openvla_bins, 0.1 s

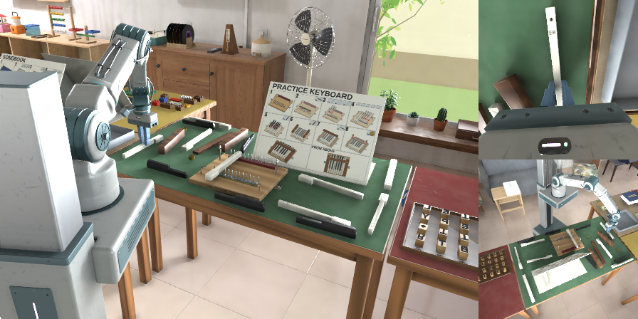R -372 -70 1591, -2 90 43, -89 -21 41, 12. Base. Camera 1431, 2 -90 -43

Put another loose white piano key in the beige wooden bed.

128 124 126 128 128 128 0 128 128 128
